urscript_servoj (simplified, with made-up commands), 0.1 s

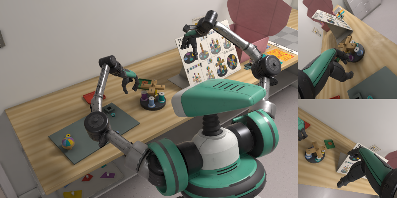R joints 152 41 -83 85 -89 99 -136, 573 -168 323, 0 0 -100, 100 0 0, 96, tips 15 -12 123, 21 106 124, 4 106 125, -13 107 122, -28 104 102. L joints 122 35 -78 67 117 -82 -42, 650 119 137, 0 -1 -100, -22 98 -1, 33, tips 15 -22 125, 24 -70 126, 6 -70 125, -10 -40 66, -21 -39 60. Torso joints 79. Base. Camera -442 521 960, 72 -33 -61, -42 -91 -1
right: servoj([2.6458, 0.7084, -1.4548, 1.4782, -1.5448, 1.7220, -2.3675])
right: rq_move(0)
right: set_thumb([0.015, -0.012, 0.123])
right: set_index([0.021, 0.106, 0.124])
right: set_middle([0.004, 0.106, 0.125])
right: set_ring([-0.013, 0.107, 0.122])
right: set_little([-0.028, 0.104, 0.102])
left: servoj([2.1313, 0.6168, -1.3673, 1.1669, 2.0349, -1.4281, -0.7372])
left: rq_move(167)
left: set_thumb([0.015, -0.022, 0.125])
left: set_index([0.024, -0.070, 0.126])
left: set_middle([0.006, -0.070, 0.125])
left: set_ring([-0.010, -0.040, 0.066])
left: set_little([-0.021, -0.039, 0.060])
set_torso([0.079])
set_base([0.000, 0.000, 0.0000])

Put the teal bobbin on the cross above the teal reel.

right: servoj([2.6474, 0.7072, -1.4544, 1.4765, -1.5449, 1.7234, -2.3682])
left: servoj([2.0891, 0.7337, -1.3639, 1.2231, 2.0387, -1.4402, -0.8012])
left: rq_move(186)
left: set_thumb([0.015, -0.026, 0.124])
left: set_index([0.024, -0.068, 0.125])
left: set_middle([0.006, -0.068, 0.125])
left: set_little([-0.021, -0.039, 0.059])
set_base([0.000, 0.000, 0.0001])
